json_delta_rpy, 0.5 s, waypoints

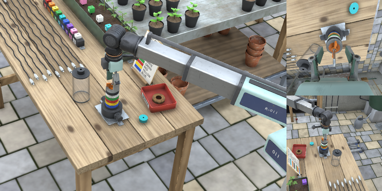R 518 -649 167, 0 0 -100, 16 99 0, 66. Base. Camera 1253 625 1421, -43 -61 -67, -85 52 7

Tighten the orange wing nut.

{"arm": {"position": {"x": 0.1, "y": 0.0, "z": 0.0}, "rotation": {"roll": -0.4, "pitch": 0.2, "yaw": 77.7}}}
